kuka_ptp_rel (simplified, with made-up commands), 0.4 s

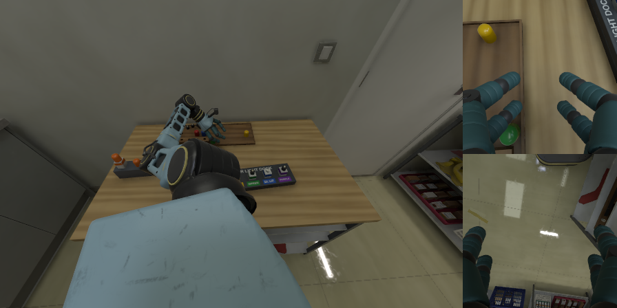R joints 128 50 -117 116 -67 83 149, 411 -181 274, 0 0 -100, 0 100 0, 112, tips 19 -66 131, 19 66 131, -19 66 131, -19 -66 131. L joints -41 38 77 74 89 -92 10, 185 673 106, 62 -19 -76, -29 -96 1, 41, tips 19 28 131, 19 -29 131, -19 -29 131, -19 29 131. Torso joints 718. Base. Head 74 47. Camera 73 78 618, 18 65 -74, 96 -27 0

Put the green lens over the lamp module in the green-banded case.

R: PTP_REL {A1 0.02, A2 0.13, A3 -0.03, A4 0.05, A5 -0.03, A6 0.01, A7 -0.07}
L: PTP_REL {A1 2.47, A2 4.78, A3 -0.25, A4 -13.99, A5 -1.51, A6 3.61, A7 -4.15}
L: GRIP(41.0)
